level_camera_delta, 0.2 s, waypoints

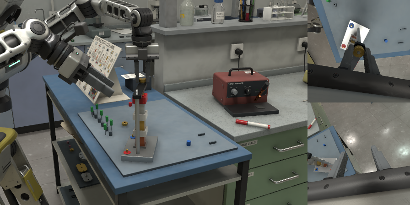R -110 264 826, 78 62 8, 11 0 -99, 55. L -39 348 1188, 0 100 0, 100 0 8, 24. Base. Camera 607, 0 34 94, 100 0 0

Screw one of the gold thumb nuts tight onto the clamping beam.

R500500500 L500500500500553500494 B500500500
